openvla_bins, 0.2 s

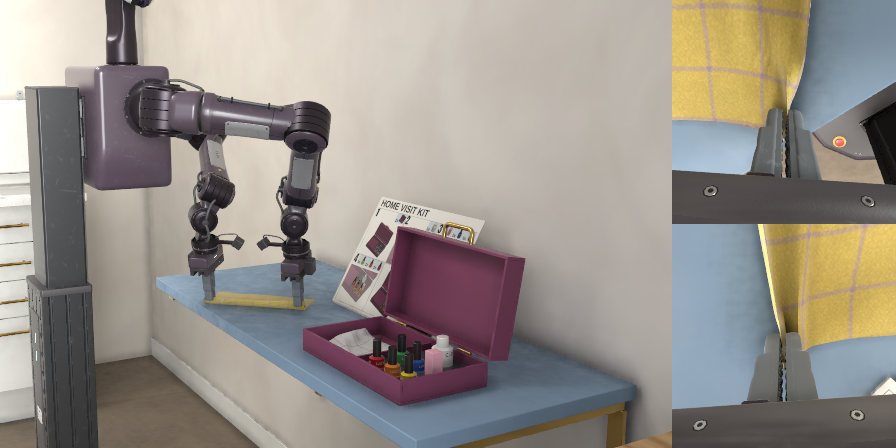R -93 191 2217, 4 94 33, 26 -32 91, 3. L -322 181 2276, 4 94 33, -25 33 -91, 3. Base. Camera 607, 0 -98 -18

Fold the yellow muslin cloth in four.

127 132 125 129 128 128 69 127 132 124 129 128 127 69 128 128 128
